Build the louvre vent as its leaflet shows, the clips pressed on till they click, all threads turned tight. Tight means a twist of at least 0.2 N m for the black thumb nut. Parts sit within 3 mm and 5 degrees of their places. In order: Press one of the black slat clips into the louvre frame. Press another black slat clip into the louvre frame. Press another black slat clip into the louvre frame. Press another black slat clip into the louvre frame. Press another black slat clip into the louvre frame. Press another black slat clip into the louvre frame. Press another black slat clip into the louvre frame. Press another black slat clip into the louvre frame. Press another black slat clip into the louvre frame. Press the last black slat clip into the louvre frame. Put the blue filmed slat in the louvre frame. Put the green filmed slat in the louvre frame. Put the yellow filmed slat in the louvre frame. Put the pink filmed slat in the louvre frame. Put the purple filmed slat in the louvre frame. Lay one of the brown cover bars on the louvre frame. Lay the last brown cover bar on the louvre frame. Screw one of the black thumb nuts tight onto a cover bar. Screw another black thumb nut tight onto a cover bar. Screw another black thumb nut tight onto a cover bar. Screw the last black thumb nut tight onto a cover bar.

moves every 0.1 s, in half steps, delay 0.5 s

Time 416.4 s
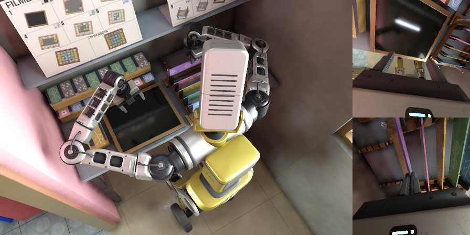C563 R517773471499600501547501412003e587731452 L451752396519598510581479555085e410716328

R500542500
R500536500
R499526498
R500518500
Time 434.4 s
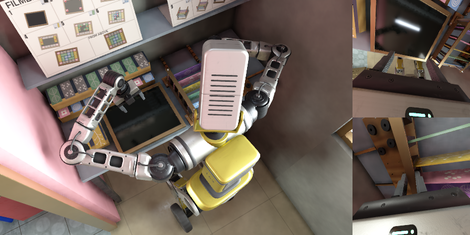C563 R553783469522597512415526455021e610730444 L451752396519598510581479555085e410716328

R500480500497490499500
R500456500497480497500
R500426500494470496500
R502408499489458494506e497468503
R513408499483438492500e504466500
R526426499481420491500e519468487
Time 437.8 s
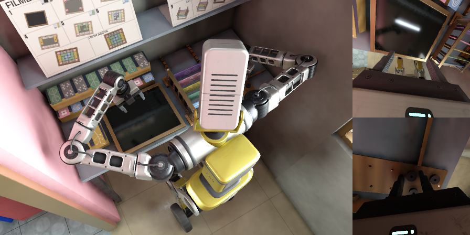C563 R587802467516599503578489438031e633726425 L451752396519598510581479555085e410716328

R489454500494464501500
R470430500494448501500
R449420498494440501500
R429422498494444501500
R411432497495450502500
R401442498497456503500
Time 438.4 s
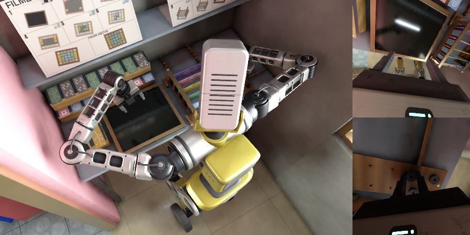C563 R587801467515599503581489442026e634725425 L451752396519598510581479555085e410716328

R398448497500460504500
R394456498500462504500e432492554 Le500502500
R390462498500460504500
R388470499500460504500
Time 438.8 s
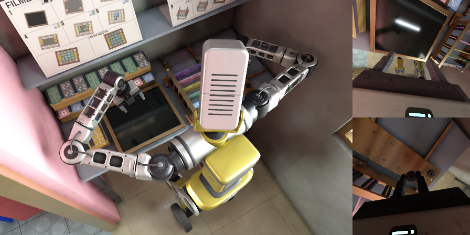C563 R577785467513599504597488479026e631725428 L451752396519598510581479555085e410716328

R387478497501458506500
R387484495502458505500
R385488496504458505500
R383494497504458505500
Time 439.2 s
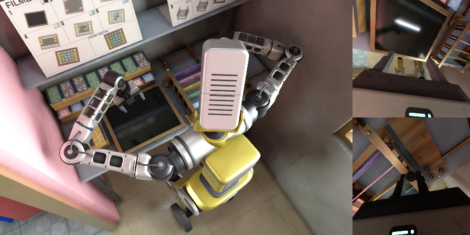C563 R558774466509599506599490506026e618725440 L451752396519598510581479555085e410716328

R385498498504456505500e405492518 Le500502500
R385500498503456503500
R385504498505454502500
R394518497507448501500
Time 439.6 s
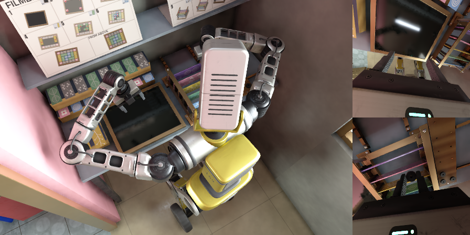C563 R531768466503600509592494540026e599724450 L451752396518598510581479555085e410716328

R407530497507442501500
R441540500505448498500
R475540502505460498500
R495526502502478499500
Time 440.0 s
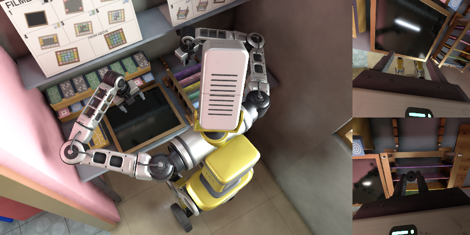C563 R509767465498599511577494564026e578723454 L451752396518598510581479555085e410717328

R501510502500492500500
hold
R502500499
hold
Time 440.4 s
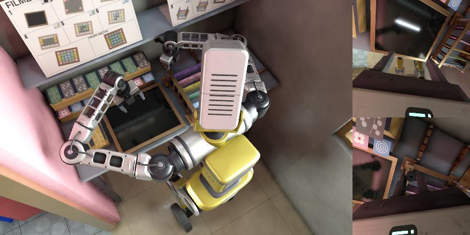C563 R487773465494599514543491590026e562725453 L451752396519598510581479555085e410717328

R501504502
R501508502
R500510500
R500510500
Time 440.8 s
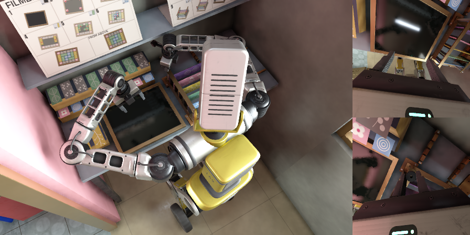C563 R486776465492599514534490594026e562726453 L451752396519598510581479555085e410717328

R500512500
R500516500
R500518500
hold
hold
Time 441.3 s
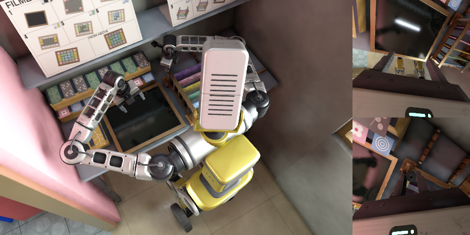C563 R486777465493599514534490593026e562727453 L451752396519598510581479555085e410717328

hold
R502502499498546505500
R502502499494592511500
R502502499491612515500
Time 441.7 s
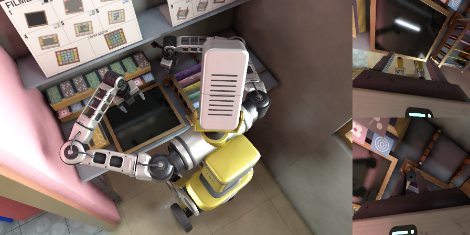C563 R486778465492599514534489593026e562727453 L451752396519598510581479555085e410717328

R501500497489612516500
R500500500490612517500
R500500500490612517500
R500498500490612517500
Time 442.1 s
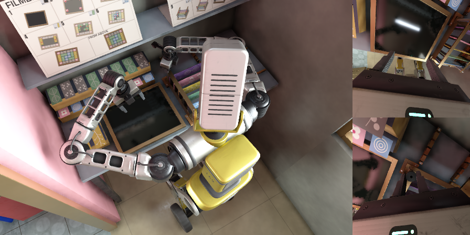C563 R486779465492599514545491589026e562728453 L451752396519598510581479555085e410717328

R501498502493612518500
R501498502493612518500
R501498502493614518500
R501500502493614518500
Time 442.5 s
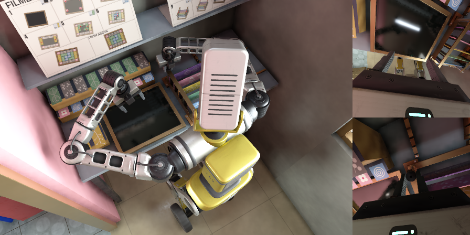C563 R486780465493599514596502527026e561730452 L451752396519598510581479555085e410717328

R503500501493612518500
R503500501493612518500
R503500501494612516500
R502500499494612516500
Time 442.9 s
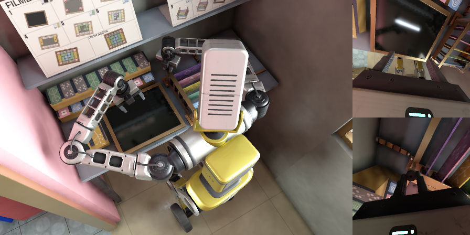C563 R486780465494599514585512448025e561732452 L451752396519598510581479555085e410717328

R502500499492612517500
R504500498492612517500
R504500498491612515500
R504500498489612516500
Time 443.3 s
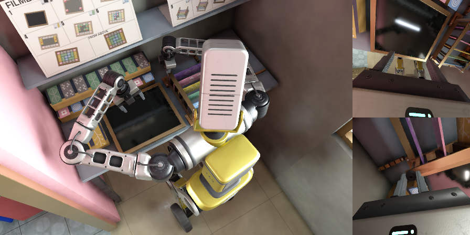C563 R485780465493599513517514403025e561734452 L451752396519598510581479555085e410717328

R501500497490612517500
R501498497490612517500
R501498497490612517500
R501498497491612519500
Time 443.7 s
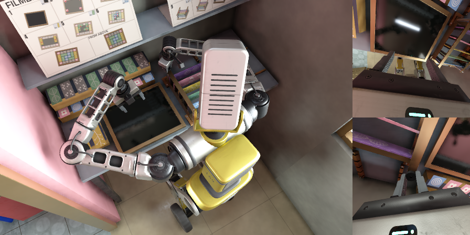C563 R486780466492599514439507421025e561737451 L451752396519598510581479555085e410717328

R501498497492612521500
R501498497492612521500
R501498497493604518510
R499498498497566512500
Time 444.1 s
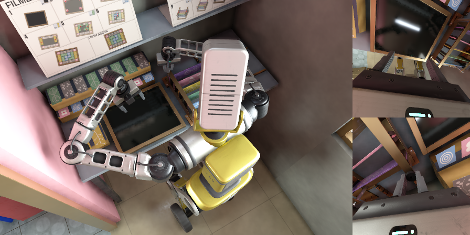C563 R486780466494599515402497481024e559740450 L451752396519598510581479555085e410717328

hold
R498500501501504502500
hold
hold
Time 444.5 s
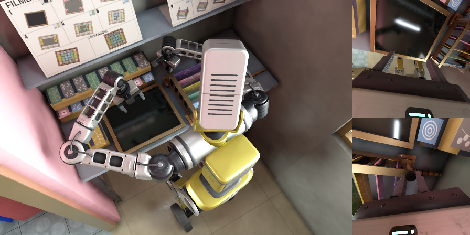C563 R486780466494599513428486568025e559744449 L451752396519598510581479555085e410717328

R500498500504454494500
R500498500505410487500
R500498500508390483500
R499500503509390485500
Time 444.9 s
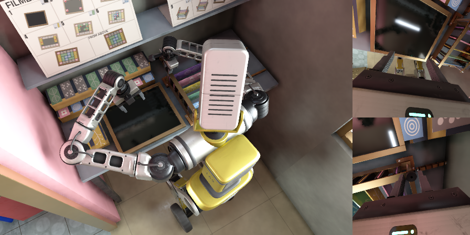C563 R486780465493599514451484586035e558746449 L451752396519598510581479555085e410717328

R498500501509388485500
R500500500508388483500
R499500498508390483500
R500500500508390483500
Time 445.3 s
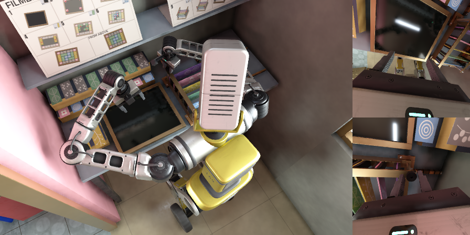C563 R486780465493599514426485566035e559744449 L451752396519598510581479555085e410717328

R500500500509390485500
R500500500507390486500
R499500498506388484500
R499500498508388483500
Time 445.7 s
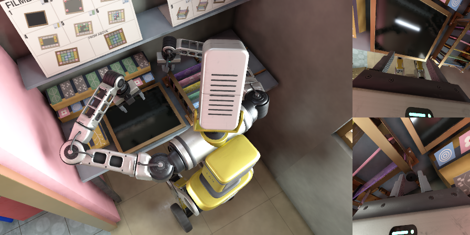C563 R486780465493599514402496480035e560740450 L451752396519598510581479555085e410717328

R500498500509388485500
R500500500509390485500
R500500500509390485500
R502500499508390483500
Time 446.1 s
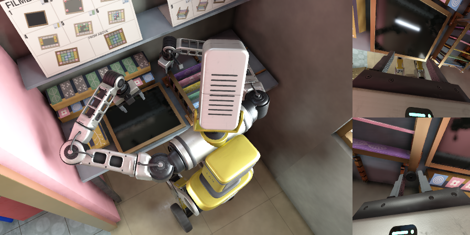C563 R486780465492599514439507421035e561737451 L451752396519598510581479555085e410717328

R502500499508388483500
R500500500508388483500
R500500500508390483500
R500500500509390485500
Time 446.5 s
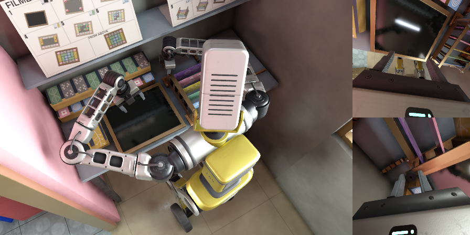C563 R486780465493599514527516405035e561734452 L451752396519598510581479555085e410717328

R502498499507390486500
R503498501508388483500
R500500500508388483500
R500500500508390483500
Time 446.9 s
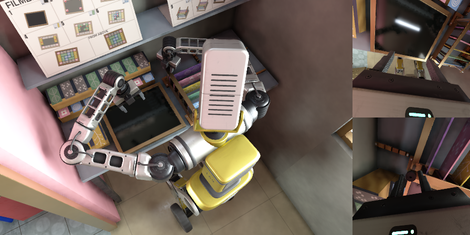C563 R486780465493599514589512457035e561731452 L451752396519598510581479555085e410717328

R500500500509390485500
R501500502507396486500
R501500502504434489500
R500500500
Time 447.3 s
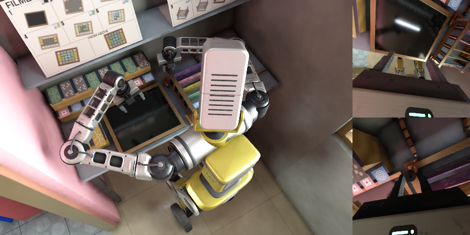C563 R486779465493599514596503526035e562729452 L451752396519598510581479555085e410717328

R499500498502496499500
R500500500500500500465
hold
hold
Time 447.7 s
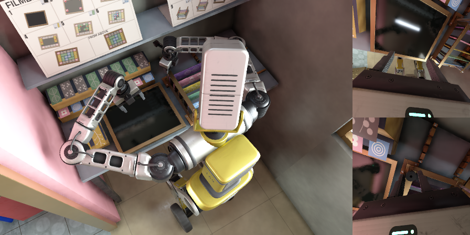C563 R486779465493599514542491590035e562727453 L451752396519598510581479555085e410717328

hold
hold
hold
R500500500497546508500
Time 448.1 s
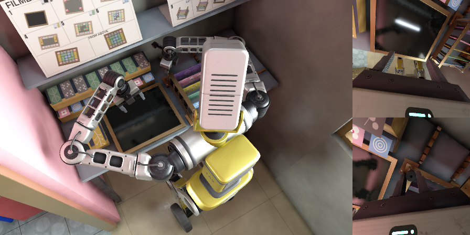C563 R486779465493599514538490592026e562727453 L451752396519598510581479555085e410717328

R500500500493592514500
R500500500492610517500
R500500500491612515500
R500500500492612517500
R500500500491612519500
R500500500491612519500
R500500500491612519500
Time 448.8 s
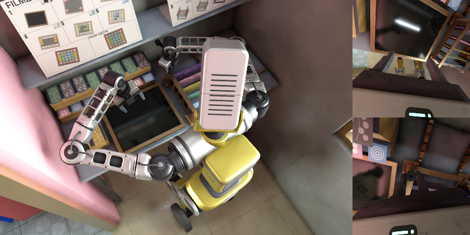C563 R486779465493599514558493581026e562727453 L451752396519598510581479555085e410717328

R500500500493612518500
R500500500495612518500
R500498500495612518500
R500498500495612518500
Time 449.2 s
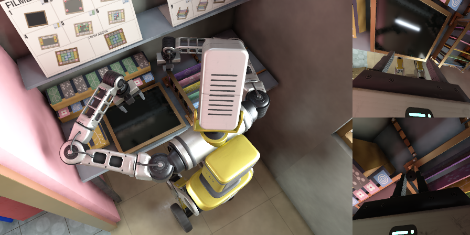C563 R486780465494599514599504513026e561729452 L451752396519598510581479555085e410717328

R500498500495612518500
R500500500492612517500
R500500500490612517500
R500500500491612515500
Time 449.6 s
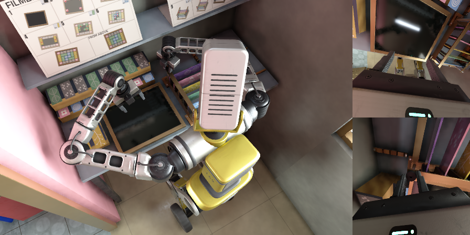C563 R486780465494599513568514428026e561731452 L451752396519598510581479555085e410717328

R500500500491612515500e496522495
R500500500492612517500
R500500500492612517500
R500500500492612517500
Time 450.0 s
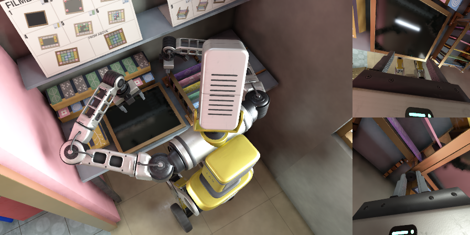C563 R486780465493599514502515401026e561734452 L451752396519598510581479555085e410717328

R500500500490612517500
R500500500491612519500
R500500500491612519500
R500502500494612520500
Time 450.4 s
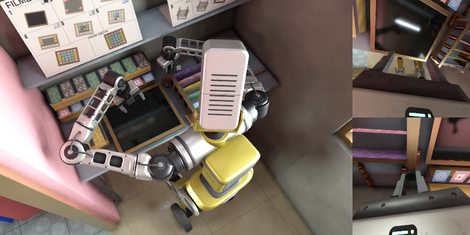C563 R486779465493599514428504431025e560738451 L451752396519598510581479555085e410717328

R500502500494612520500
R500502500495604518510
R500502500496566511500
R500502500498526505500
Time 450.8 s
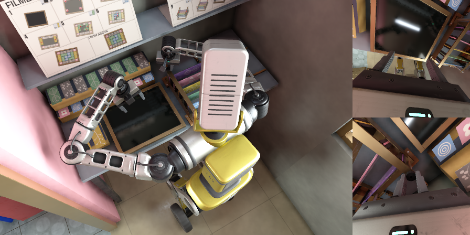C563 R486779465494599514402492517025e559741450 L451752396519598510581479555085e410717328

hold
hold
hold
R500500500504454494500
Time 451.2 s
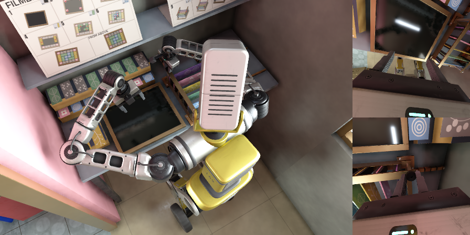C563 R486779465494599513445485582027e558745449 L451752396519598510581479555085e410717328

R500500500508408488500
R498498501509388485500
R499500503509388485500
R500500500509388485500
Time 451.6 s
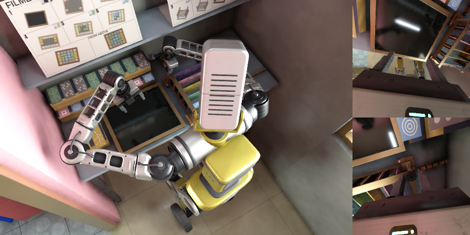C563 R486780465493599513455485588035e558746449 L451752396519598510581479555085e410717328

R500500500508388483500
R500500500508388483500
R500500500509388485500
R500500500509388485500
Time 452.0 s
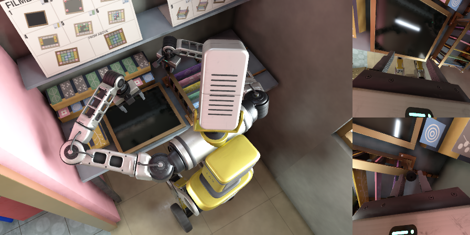C563 R486780465493599514416486552035e559743450 L451752396519598510581479555085e410717328

R499498498508388483500
R497500499508390483500
R499500498509390485500
R502500499509388485500
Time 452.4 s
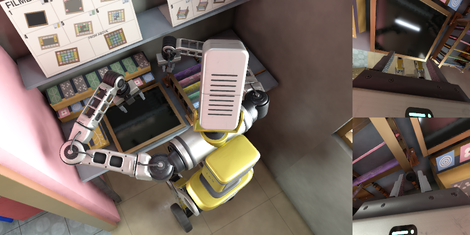C563 R486780465493599514404497473035e560739451 L451752396519598510581479555085e410717328

R500500500508388483500
R500500500508388483500
R500500500508388483500
R502500499506388484500
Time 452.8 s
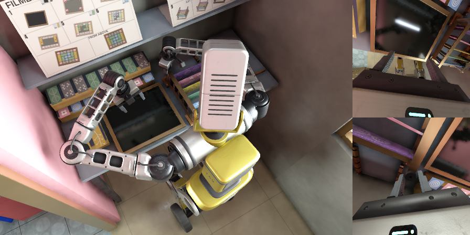C563 R486780465493599514464511407035e560736451 L451752396519598510581479555085e410717328

R502500499508388483500
R500500500509388485500
R500500500509388485500
R501500502508388483500
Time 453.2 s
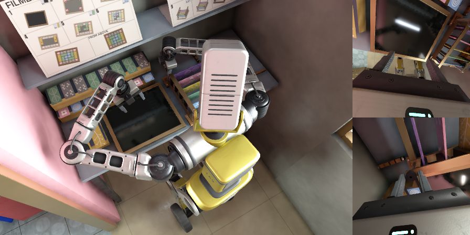C563 R486780465493599514545516412035e561733452 L451752396519598510581479555085e410717328

R503500501508388483500
R500500500508388483500
R500500500508388483500
R500500500508388483500
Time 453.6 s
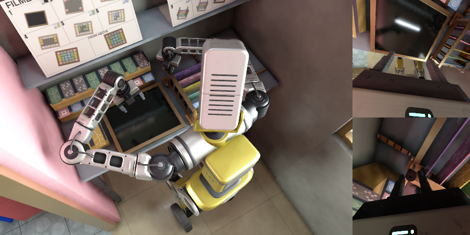C563 R486780465493599514596511475035e562730452 L451752396519598510581479555085e410717328

R500500500507396486500
R500500500505434491500
hold
hold
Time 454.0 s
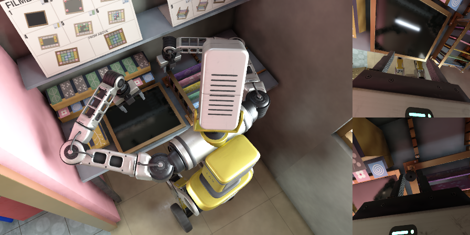C563 R486780465493599514584498554035e562728452 L451752396519598510581479555085e410717328

R500498500500500500465
hold
hold
hold
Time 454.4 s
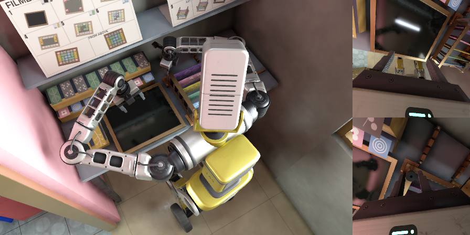C563 R486780465493599514538490592035e562727453 L451752396519598510581479555085e410717328

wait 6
R500498500496546506500
R500498500492592512500
R500498500492610517500
R500498500494612516500
R500500500492612517500
